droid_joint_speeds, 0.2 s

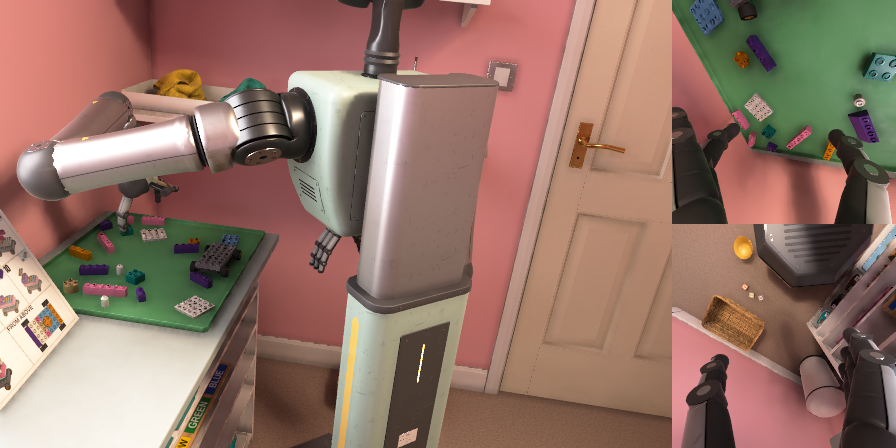R joints -14 2 -14 128 -3 -115 -73, 348 -157 8, 0 0 -100, 0 100 0, 126, tips 0 -75 145, 23 74 147, 0 74 147, -23 74 147. L joints 48 66 -46 114 -76 -19 69, 542 319 138, 38 -17 -91, -48 80 -35, 104, tips 0 62 146, 23 -102 129, 0 -59 147, -23 -102 129. Torso joints 670. Base. Camera -818 646 716, 76 -51 -39, -52 -85 9

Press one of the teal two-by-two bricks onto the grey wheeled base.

[0.00, 0.00, 0.00, 0.00, 0.00, 0.01, 0.00, 0.00, 0.000, 0.000, 0.000, 0.000, 0.000, 0.000, 0.000, 0.000, 0.000, 0.000, 0.000, 0.000, 0.20, 0.07, -0.14, 0.06, -0.09, 0.14, 0.12, 0.30, 0.000, -0.013, 0.001, 0.000, 0.000, 0.000, 0.000, 0.034, 0.000, 0.000, 0.000, 0.000, 0.002, 0.000, 0.000, 0.00]
